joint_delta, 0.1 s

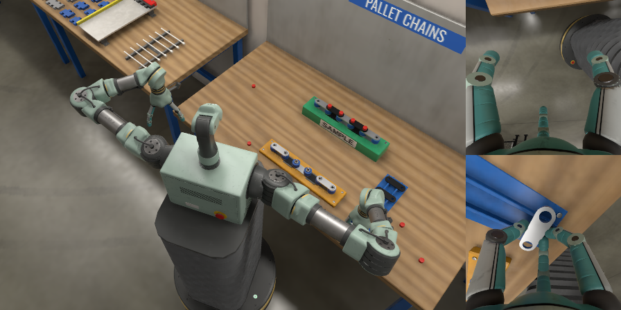R joints 72 116 -102 127 -121 74 16, 156 -531 851, 0 0 -100, -91 41 0, 22, tips 0 -35 151, 9 6 147, -10 6 147. L joints 105 78 -93 131 -120 119 -76, 331 360 1009, 0 0 -100, 0 -100 0, 142, tips 0 82 147, 71 -41 147, -71 -41 147. Torso joints 359. Base. Camera -574 -346 2294, 51 23 -83, 35 -94 -4

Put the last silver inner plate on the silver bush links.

R491490568520510559504485t500506499i501495499m498496500 L500500500499500500500500 B500500500
